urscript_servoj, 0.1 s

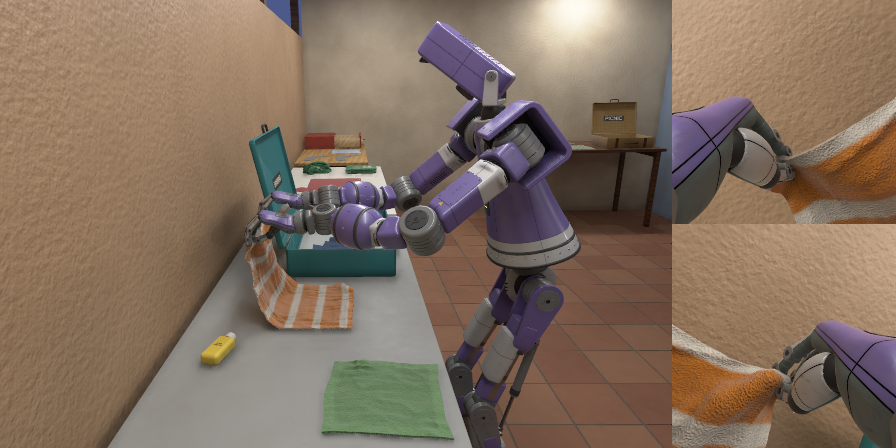R joints 57 16 -39 72 -25 -33 61, 723 -121 264, 71 1 -70, 70 1 71, 0, tips 15 47 121, 28 53 125, 4 57 125, -13 50 122. L joints 65 21 -58 72 -26 -40 79, 721 104 263, 71 0 -71, -71 0 -71, 0, tips 14 -40 125, 21 -51 126, 2 -49 125, -12 -47 121. Torso joints 507. Base. Camera 439 1390 683, 3 -96 -28, -100 -3 -2
servoj([0.9907, 0.2856, -0.6734, 1.2546, -0.4358, -0.5740, 1.0589]) # right
rq_move(255) # right
set_thumb([0.015, 0.047, 0.121]) # right
set_index([0.028, 0.053, 0.125]) # right
set_middle([0.004, 0.057, 0.125]) # right
set_ring([-0.013, 0.050, 0.122]) # right
servoj([1.1381, 0.3719, -1.0044, 1.2490, -0.4498, -0.7021, 1.3755]) # left
rq_move(255) # left
set_thumb([0.014, -0.040, 0.125]) # left
set_index([0.021, -0.051, 0.126]) # left
set_middle([0.002, -0.049, 0.125]) # left
set_ring([-0.012, -0.047, 0.121]) # left
set_torso([0.507])
set_base([0.000, 0.000, 0.0000])

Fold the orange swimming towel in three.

servoj([0.9497, 0.3155, -0.6793, 1.3492, -0.4322, -0.6284, 1.0590]) # right
set_thumb([0.019, 0.071, 0.108]) # right
set_index([0.019, 0.036, 0.116]) # right
set_middle([0.005, 0.046, 0.120]) # right
servoj([1.1068, 0.4065, -1.0028, 1.3386, -0.4418, -0.7470, 1.3602]) # left
set_thumb([0.019, -0.077, 0.105]) # left
set_index([0.018, -0.028, 0.114]) # left
set_middle([0.005, -0.039, 0.120]) # left
set_ring([-0.012, -0.047, 0.122]) # left
set_base([0.014, -0.001, 0.0015])
